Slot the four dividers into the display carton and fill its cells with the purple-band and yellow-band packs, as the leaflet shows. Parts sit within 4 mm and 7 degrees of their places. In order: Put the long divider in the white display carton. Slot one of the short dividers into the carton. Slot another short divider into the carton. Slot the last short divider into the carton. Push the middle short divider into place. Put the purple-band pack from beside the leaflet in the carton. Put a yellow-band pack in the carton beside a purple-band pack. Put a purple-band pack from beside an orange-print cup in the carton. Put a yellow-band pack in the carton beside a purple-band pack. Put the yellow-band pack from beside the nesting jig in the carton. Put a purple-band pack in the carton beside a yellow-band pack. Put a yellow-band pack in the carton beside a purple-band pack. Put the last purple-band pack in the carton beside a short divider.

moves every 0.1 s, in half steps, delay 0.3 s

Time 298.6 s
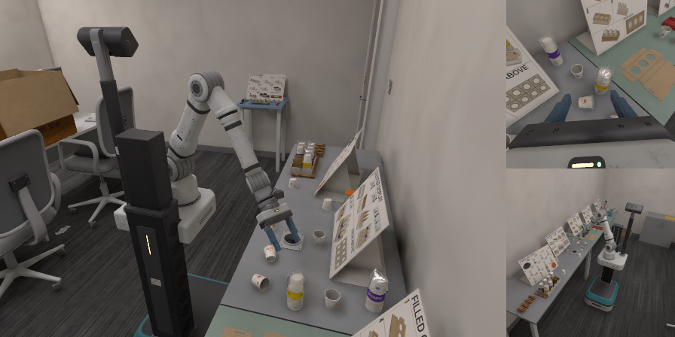C526 R519668452540567437418495442074e454552521

R500500494498502498500
hold
hold
R504508494
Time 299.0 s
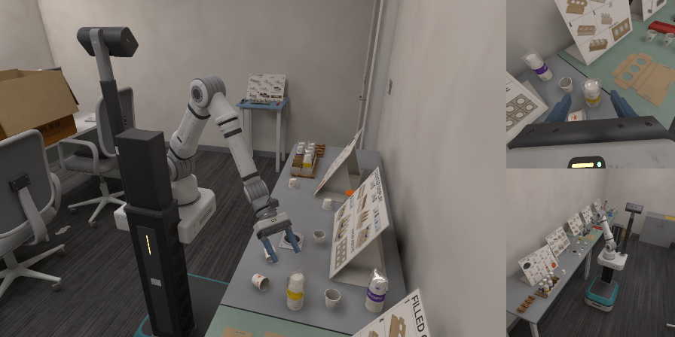C526 R518668442540562432414499449074e455554515

R510518482
R517534468
R521544458500500502500
R521542458
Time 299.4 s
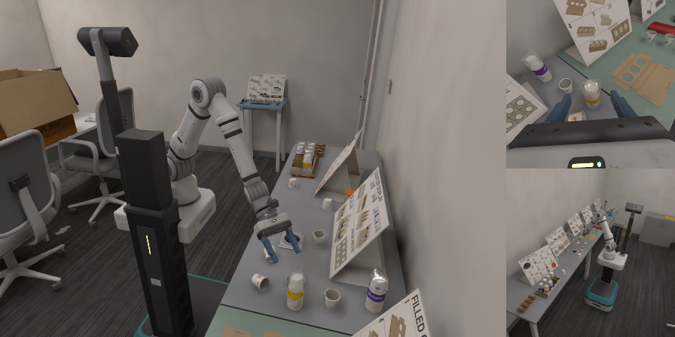C526 R518669441540561431414500450074e456555515

R519534466500500500483
R514522478
R508512488
hold
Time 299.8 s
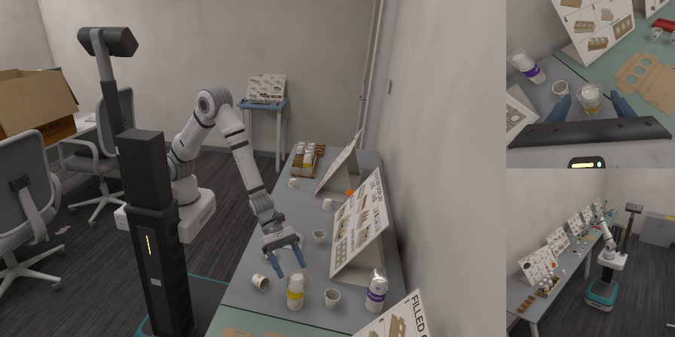C526 R522678432539562432413499450074e463564506

hold
R500500500500500500485
R500500500
hold
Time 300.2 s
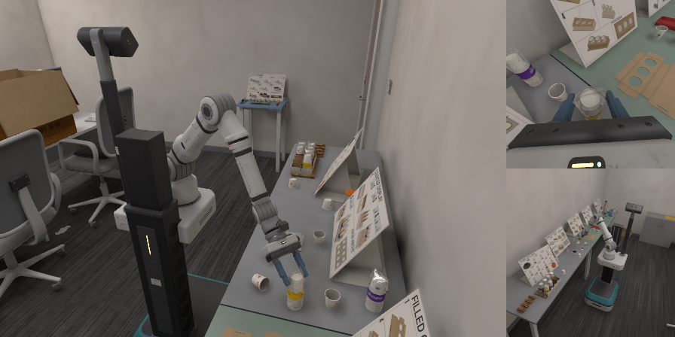C526 R524680429539561432413499450057e464566504

hold
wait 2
R500486500
R500468502
R500444504
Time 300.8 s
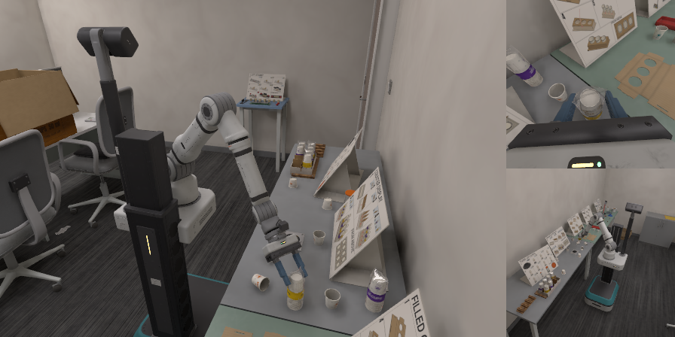C526 R524680429539561432413499450054e464566504

R500428510500498500500
R503430524500494500500
R505442542500492500500
R507464564500488500500
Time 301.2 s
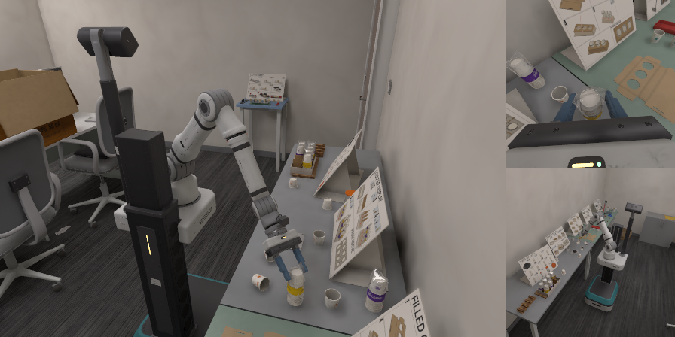C526 R524672430539561432414499450054e459560509

R508484582500486500500
R508494590500484500500
R510496592500482500500
R510498592502482500500
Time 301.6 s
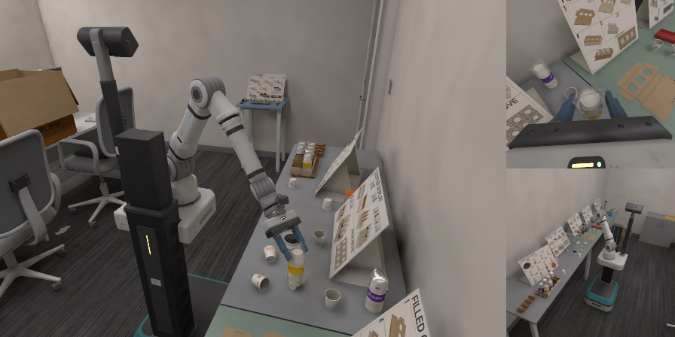C526 R525661441544561435418499443054e454552518

R510498592502482500500
R510498592500482500500
R508498594500482500500
R508498594500484500500
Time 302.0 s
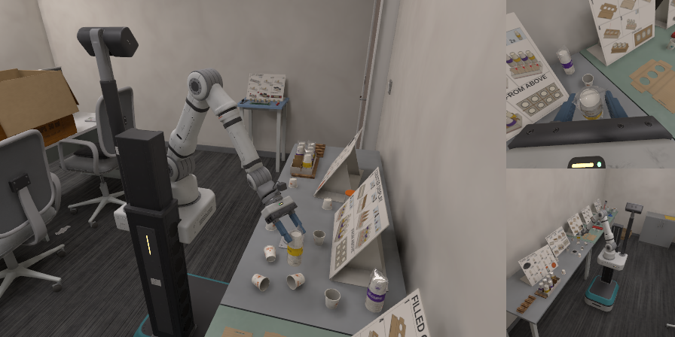C526 R527661461552562441425499433054e451548527

R508496592502484500500
R508498592502482500500
R508496594500482500500
R510496594500482500500
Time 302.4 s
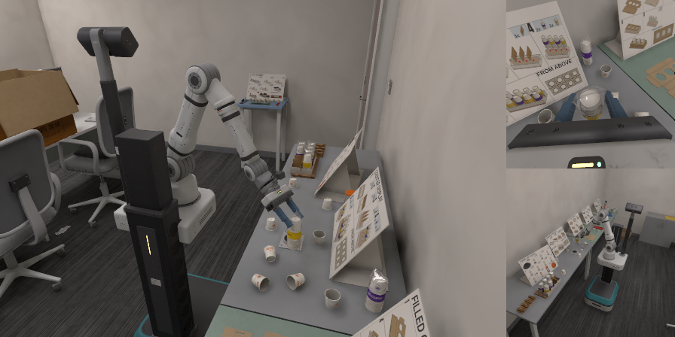C526 R529660479558561447433499426054e449546533

R510498594500482500500
R508498592500482500500
R508496594502482500500
R508496594502482500500
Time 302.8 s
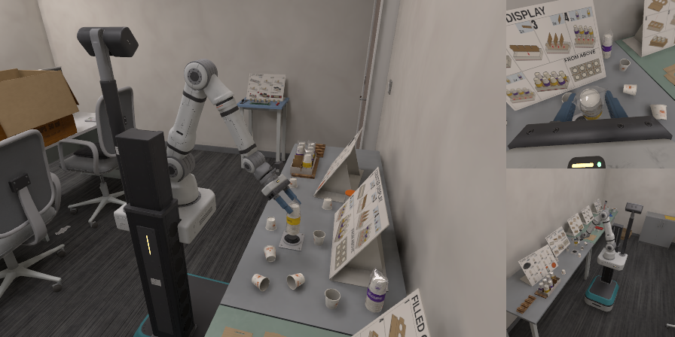C526 R531659499565561455443499418054e446544541

R508498594500482500500
R508498594500482500500
R508496594502482500500
R508496594502482500500
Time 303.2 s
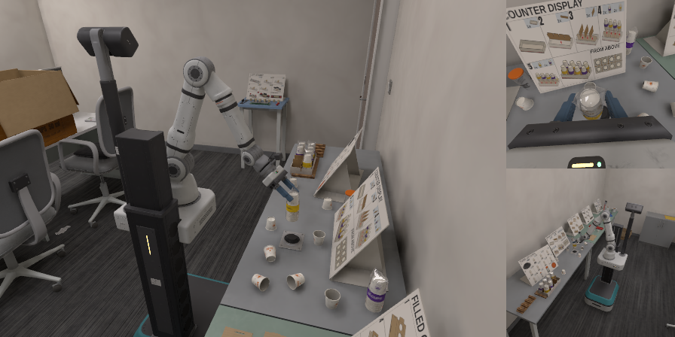C526 R533659522571562465456499410054e444542549

R508496594500482500500
R508498594500482500500
R506496594502482500500
R506496594502482500500
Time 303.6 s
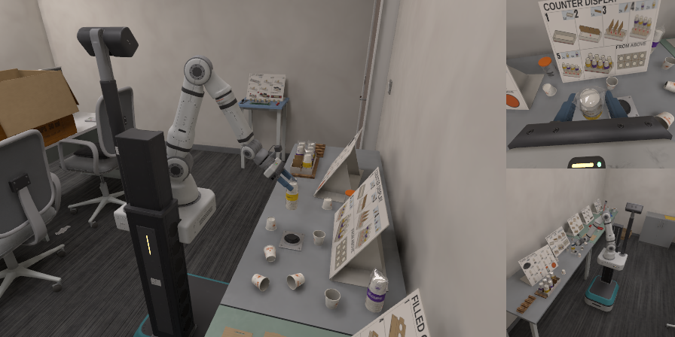C526 R534658543575562475468499405054e443542555

R508496594500482500500
R508496594500482500500
R506496594500482500500
R506496594502482500500
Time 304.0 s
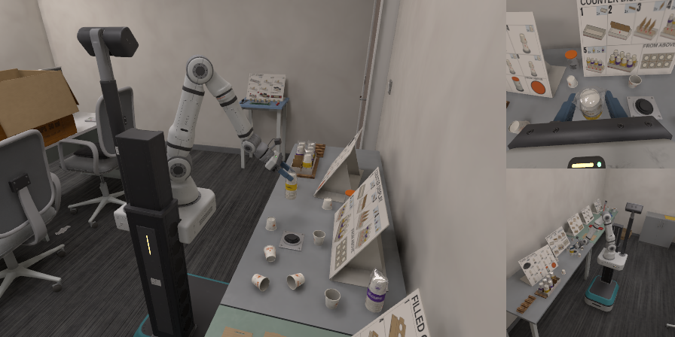C526 R536658563577562485481499402054e443542561

R506498594502482500500
R506498594500482500500
R506496594500484500500
R506496594502482500500
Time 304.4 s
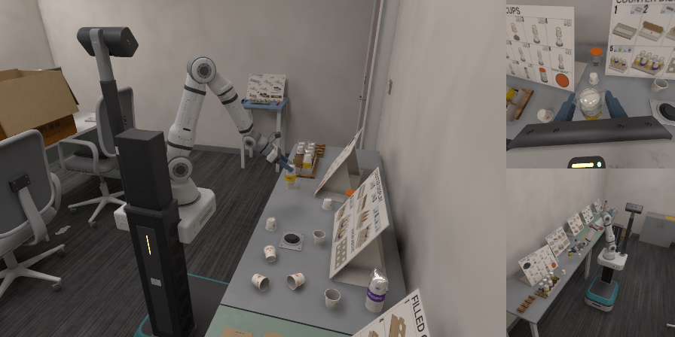C526 R537657581578562493492499400054e444543565

R506496594502482500500
R504496594500482500500
R504496594500482500500
R506496592500482500500
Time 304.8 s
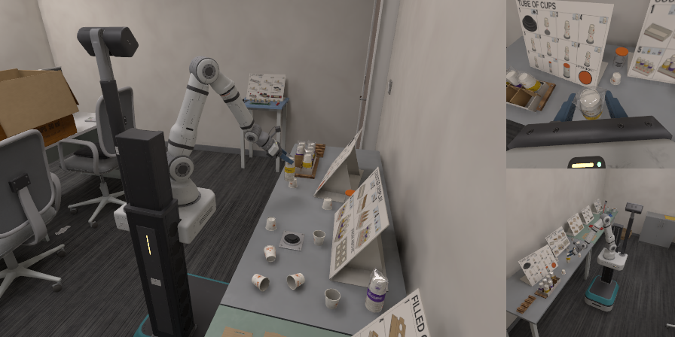C526 R539656604579562505507500400054e446545573

R506496592500482500500
R504496594502482500500
R504496594502482500500
R504496594500482500500
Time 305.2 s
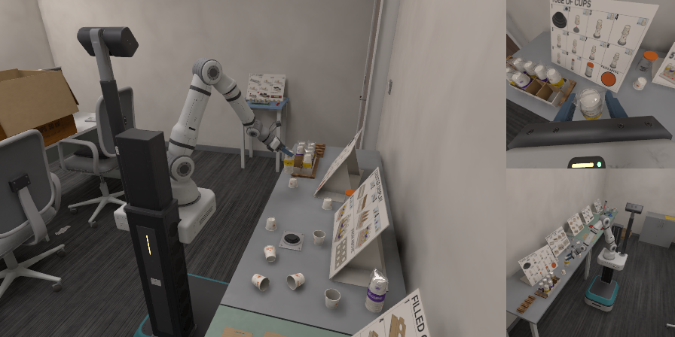C526 R540656622577562513518499402054e448547579

R504494594500482500500
R504496594502482500500
R504494592502484498500
R504496584500484500500
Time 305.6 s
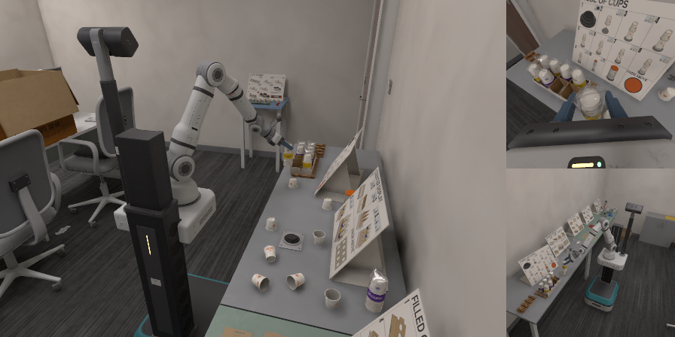C526 R541655643575562524531499405054e450551586

R504496574500486500500
R503496554502490500500
R501496534502492500500
R500496516
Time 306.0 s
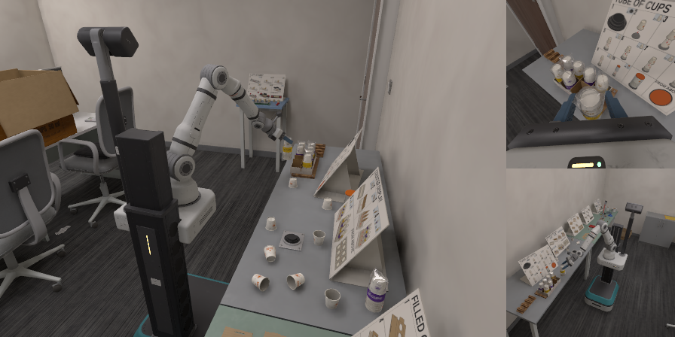C526 R542655664571562534543499410054e453556595

hold
R500500500
hold
R502500500
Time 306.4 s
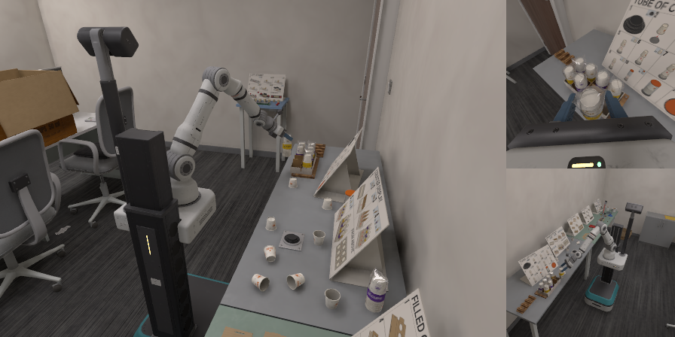C526 R543654671569562537547500412054e454558597

R514502508
R530504515
R551506525498502498500
R563508531
R563510533
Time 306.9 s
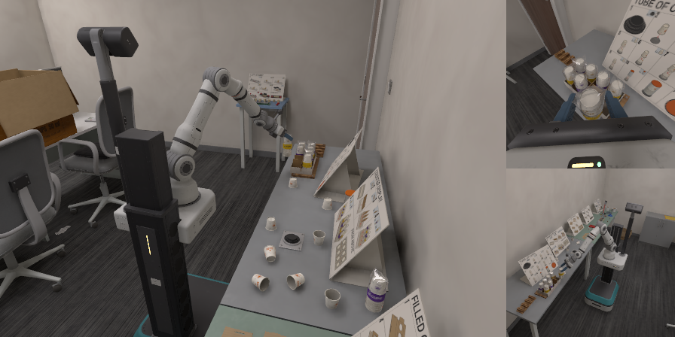C526 R544654672569562537547500412054e455558597

R555512529
R536518519
R518528510
R506538504
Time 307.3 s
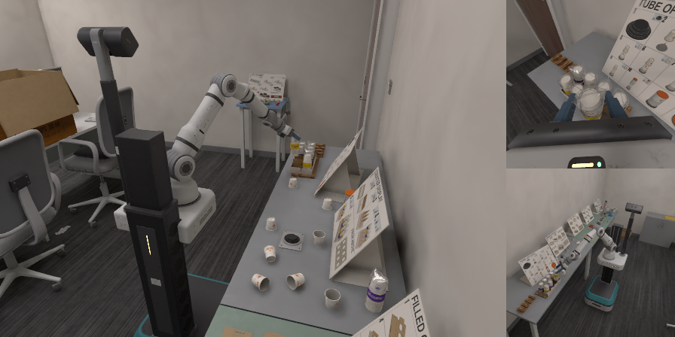C526 R556657678570562536547499412054e462566602

R502548500
R500558500
R500562500
R500556500
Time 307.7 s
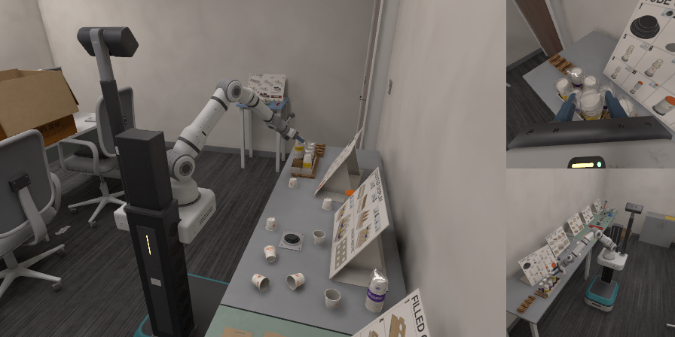C526 R561663680570561536547499412054e467572606

R500544500
R500528498
R500514498
hold
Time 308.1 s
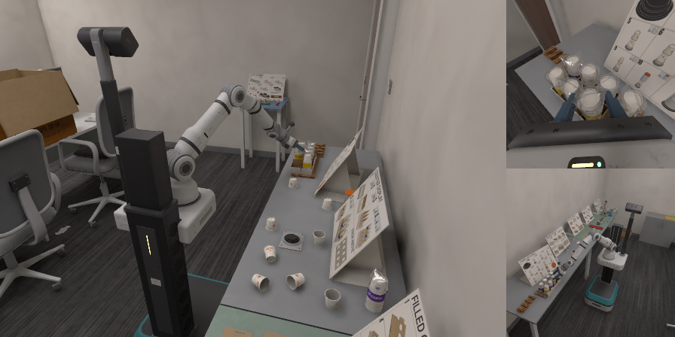C526 R561676681570561536547499412054e470579609

hold
R500502500500500500510
R500502500500500500508
hold
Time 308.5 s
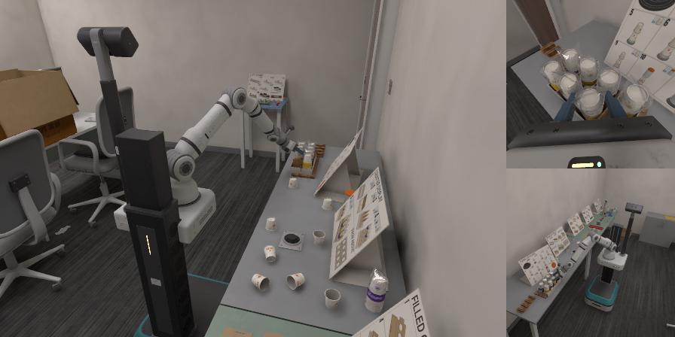C526 R561680680570561536547499412054e471581610

hold
R500498500
hold
hold
hold
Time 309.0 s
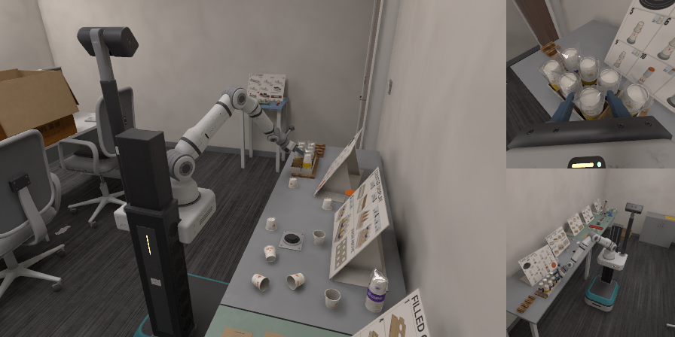C526 R561680680570561536547499412062e472581611

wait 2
R492492496
R484480492
R476460487
R474444483500500500513
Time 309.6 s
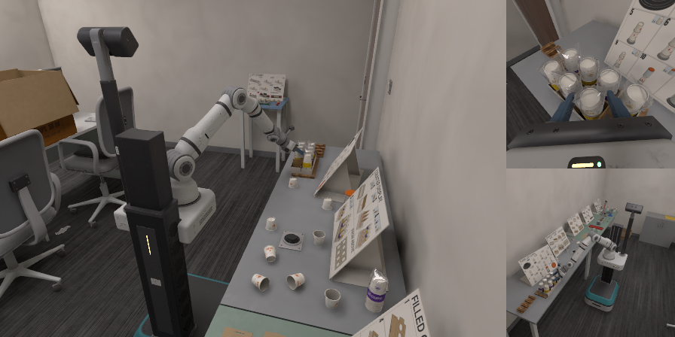C526 R561679680570561536547499412062e471580610

R477436474498500502500
R485438466
R497456450496502504500
R503476434494502506500
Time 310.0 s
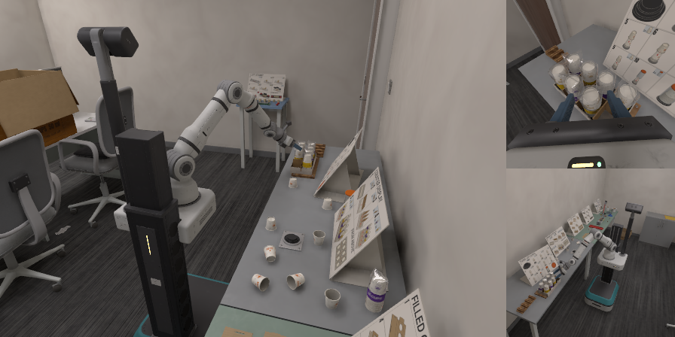C526 R556668677570562536547499412066e465571605

R504490420494502508500
R504500410494502510500
R506506408494502510500
R506506408496504508500
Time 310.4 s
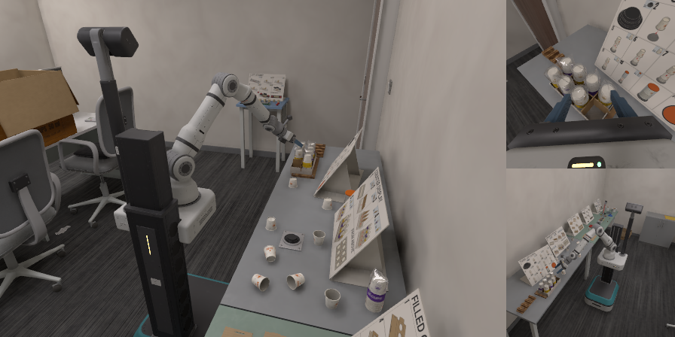C526 R556662663568566533546498411075e463563596

R506506408496504508500
R504506408496504508500
R506504408496506508500
R504506408496506508500
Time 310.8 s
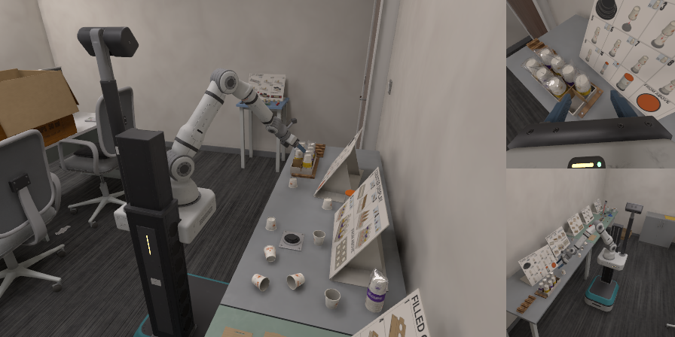C526 R557662645564570530544498410075e463559589

R504506408496508508500
R506506408496508506500
R506504410500506508500
R504506410504504510500
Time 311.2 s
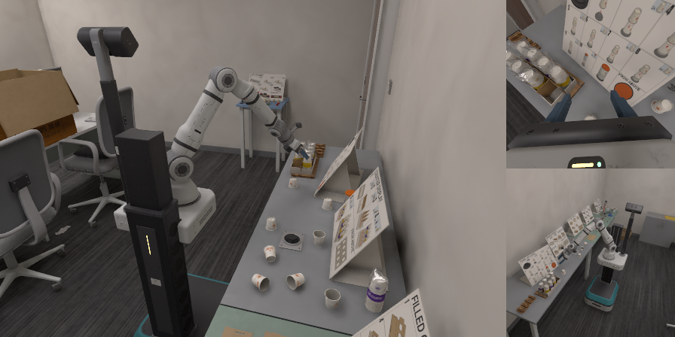C526 R558663625561575526541498409075e463555580

R506504408502506508500
R504506408500508504500
R504506410500510504500
R506504410500510504500
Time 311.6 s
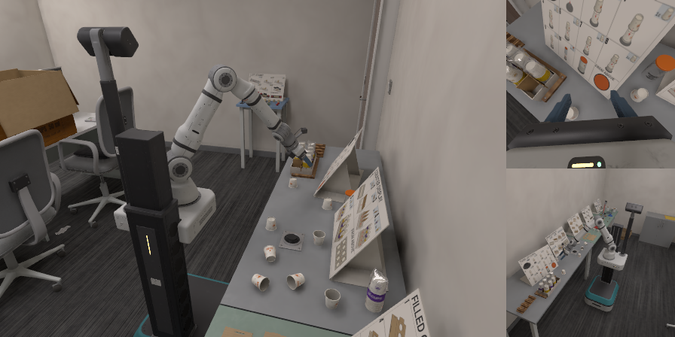C526 R559664603557578524536502407075e463552568

R506504408502508504500
R506504408502508504500
R506504410502510504500
R506504410502510502500
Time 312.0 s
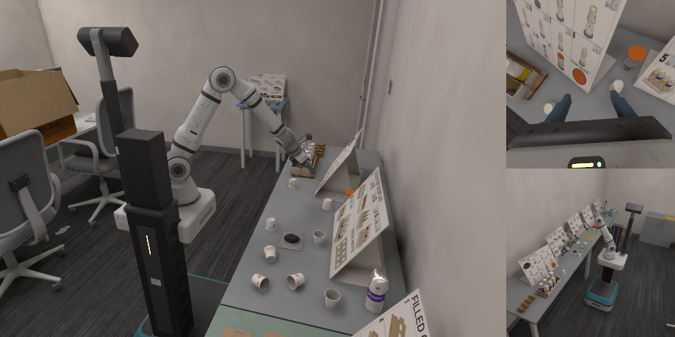C526 R560665586556580521531503405075e463551563

R506502410502510502500
R506502410502508502500
R508502410502508502500
R508502410504510500500
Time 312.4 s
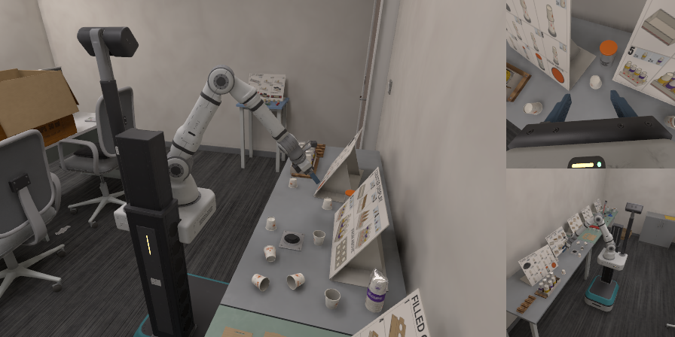C526 R561666566556581519524506403075e463551554

R506502410504508500500
R506504410502508500500
R508504410502508498500
R508502412502508498500
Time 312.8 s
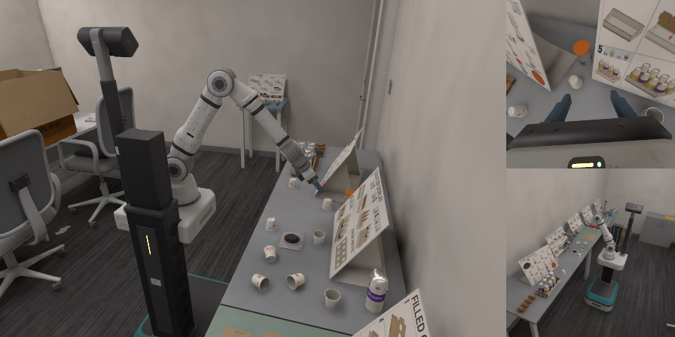C526 R563666544557580518517510402075e465552544

R506500410502508498500
R508500410502506496500
R508502410502506496500
R508502410502506496500
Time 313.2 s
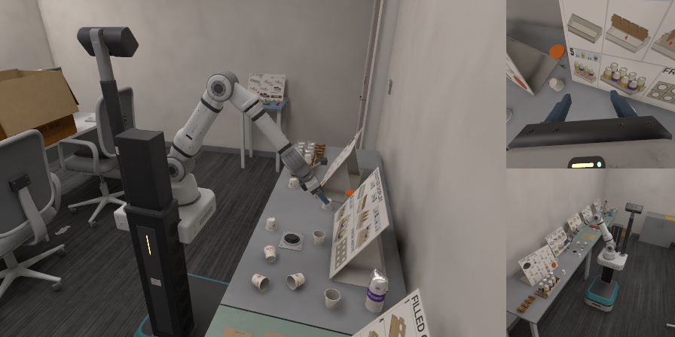C526 R564666524559579516511511401075e466554535

R508502410502506494500
R508500410502506494500
R508500410500506494500
R508500410500504492500
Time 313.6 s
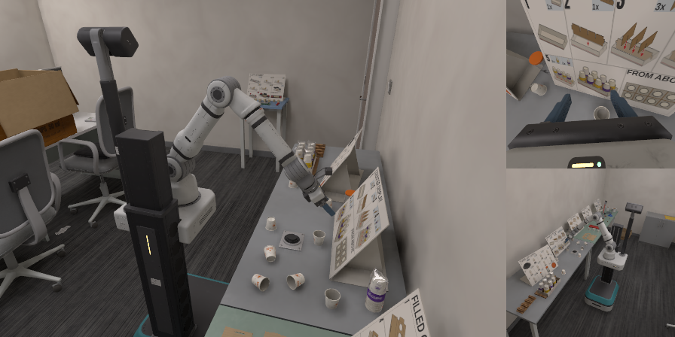C526 R566667507561577515508513401075e468557528

R508502410500504492500
R508502410498504492500
R508500412498502492500
R508500410498502492500
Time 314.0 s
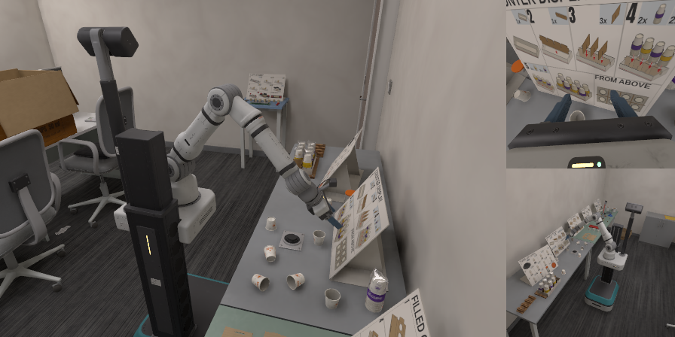C526 R567667484566574513505513401075e469563515

R508500410496502490500
R508500410496500490500
R508498410496500490500
R508500410494500488500
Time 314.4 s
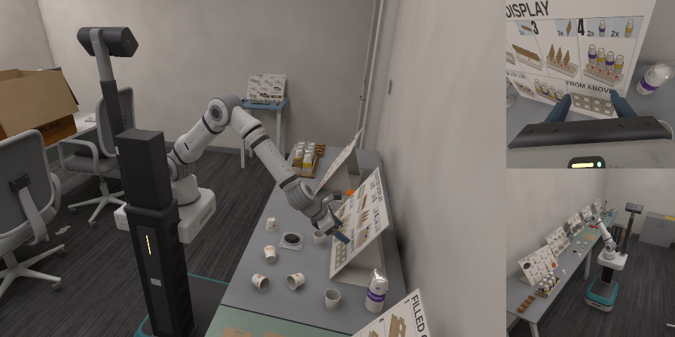C526 R569668465571569511505511401075e470570505

R508500412492500488500
R508500412492500488500
R506500418492498490500
R506500426494498490500
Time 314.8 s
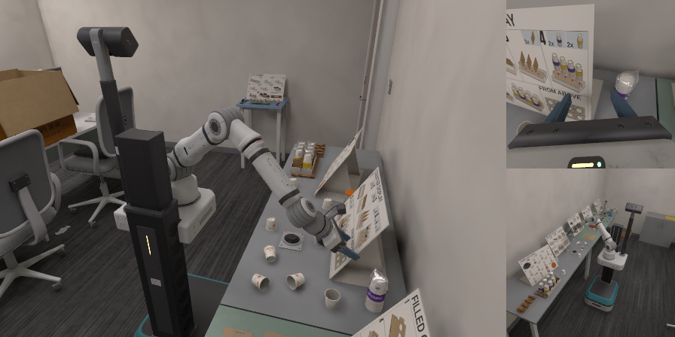C526 R571668447576565509506507400075e471576497

R505498446494500492500
R503500468496500494500
R502498486
hold
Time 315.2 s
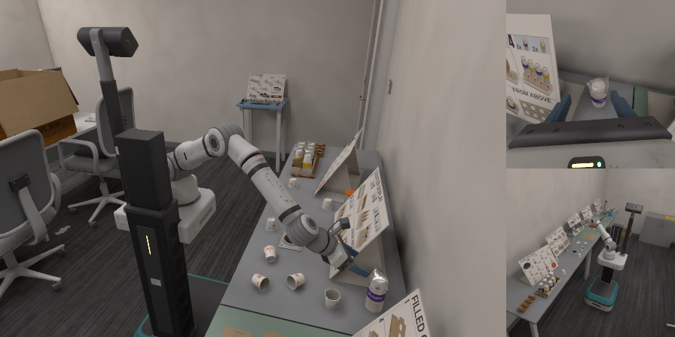C526 R572668429580559507508501400075e471588487

R500498500
hold
R502502500
R510510500
R522520502
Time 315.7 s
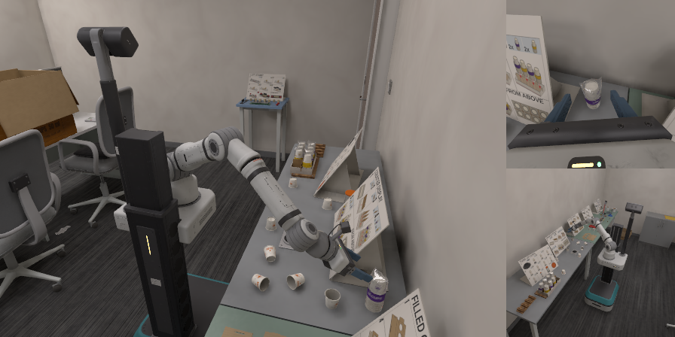C526 R572668427581558506508500400075e471589486

R538534503
R550546503
R550546501
R542538501500502500483
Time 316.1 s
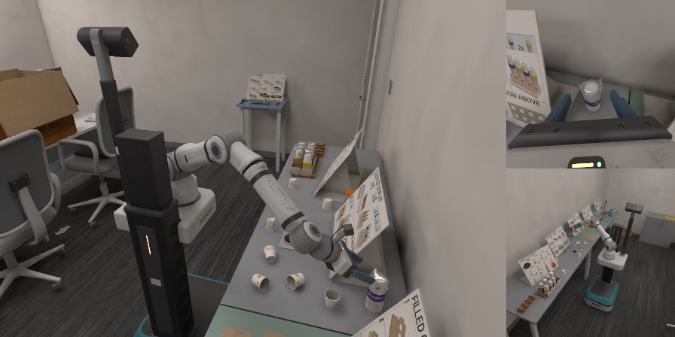C526 R576671428581558506508500400075e472592485

R528522501
R516512502
R508504502
hold
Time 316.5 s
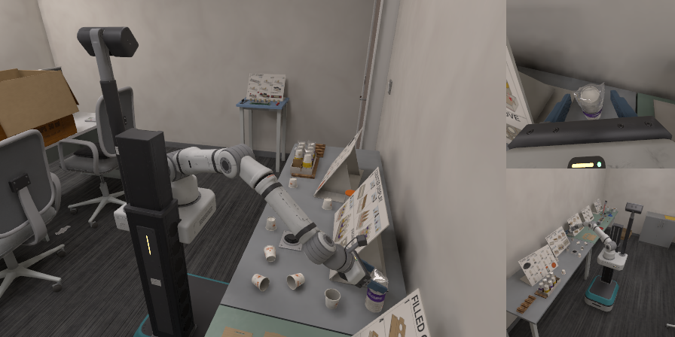C526 R586680428581558506507500400068e480605484

hold
R498498500498500500485
hold
R500500500
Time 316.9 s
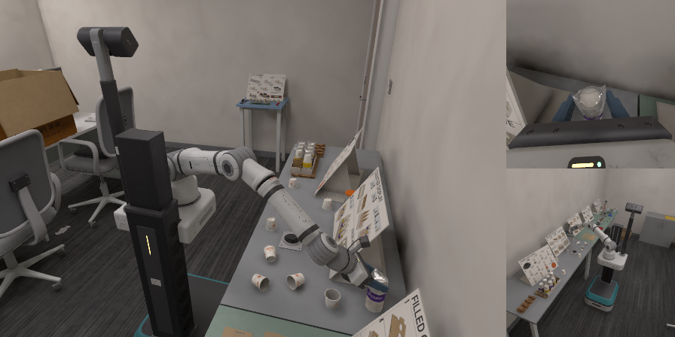C526 R587681428581558506507500400058e480606484

hold
hold
hold
R488492504
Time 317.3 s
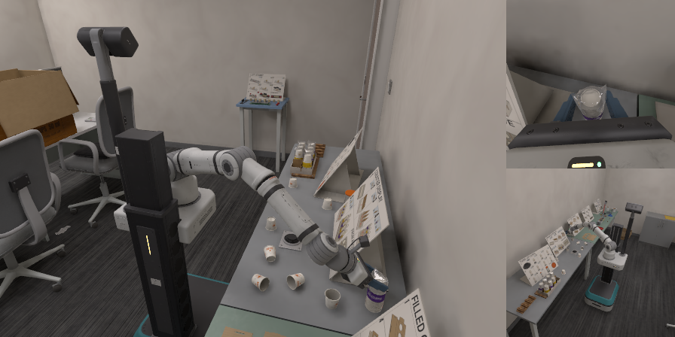C526 R587681428581558505507499400054e480606485

R474482509
R454468513
R436458517
R420448522
R415444528
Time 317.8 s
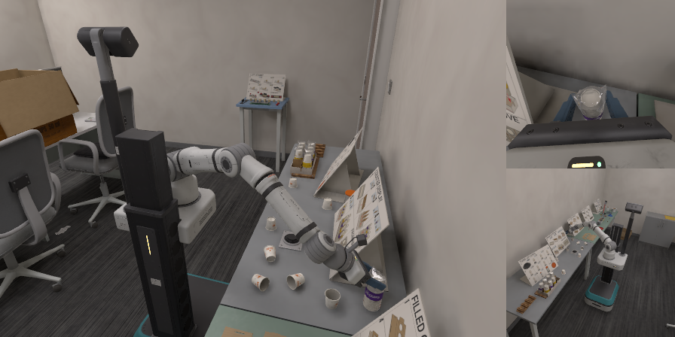C526 R584679429581558505507499400054e479602485

R421448538502498504500
R433458545504500506500
R453474561506500510500
R470486577506500512500
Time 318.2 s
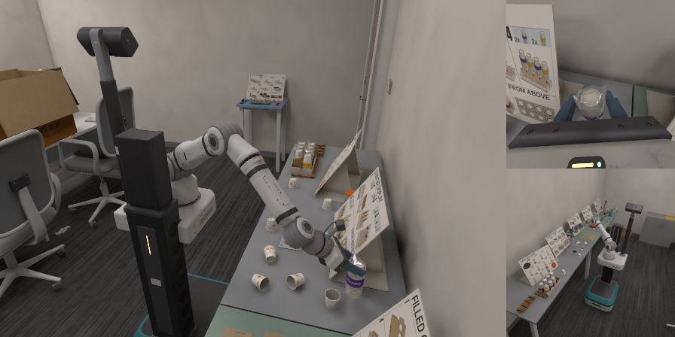C526 R566667434581558505506499400054e466579491

R484494586506502514500
R488498588506502514500
R490500590506500514500
R490500592506500514500
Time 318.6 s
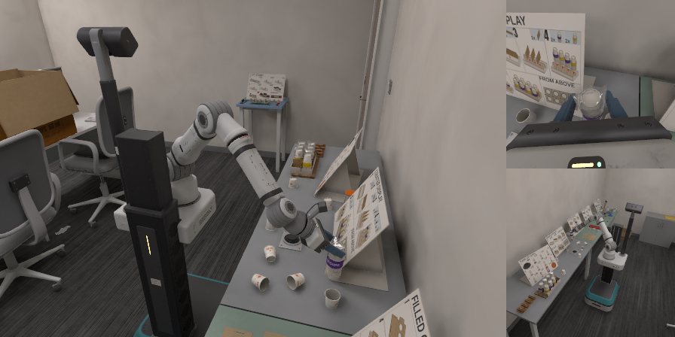C526 R557662449577563506505504400054e462566501

R490498590504500514500
R490498590502500514500
R490500590500498512500
R490500590500498510500
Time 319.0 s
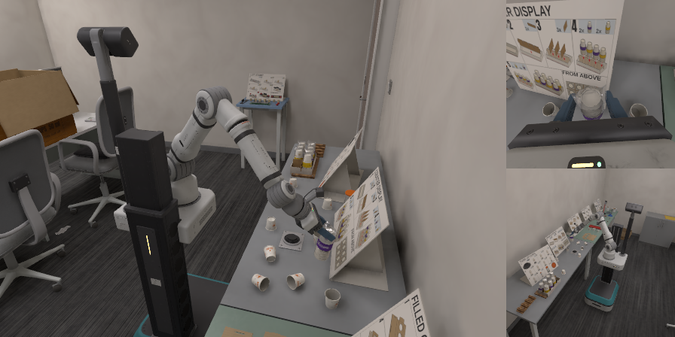C526 R555662468570571508504508400054e460559512

R490498590500498510500
R490496590500498510500
R490498590498496508500
R490498588498496506500
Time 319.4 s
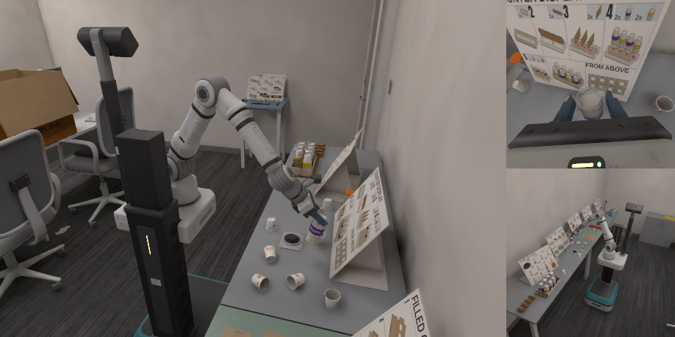C526 R553661486565576509504509400054e459554520

R490498590498496506500
R490498590498494506500
R490498590496492504500
R492496588496494504500
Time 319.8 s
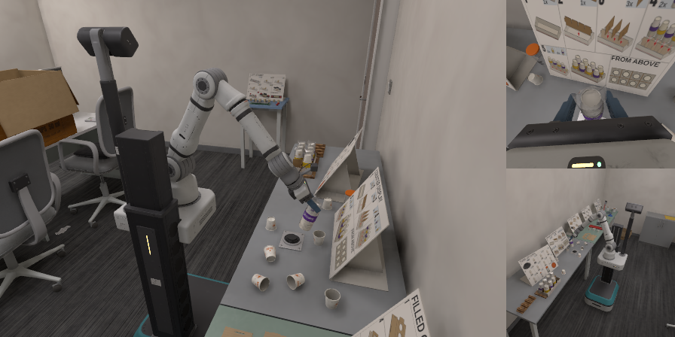C526 R551661505560580509505508400054e456550530

R492496590496494504500
R490496590496492502500
R490498590496490500500
R492496590496490500500
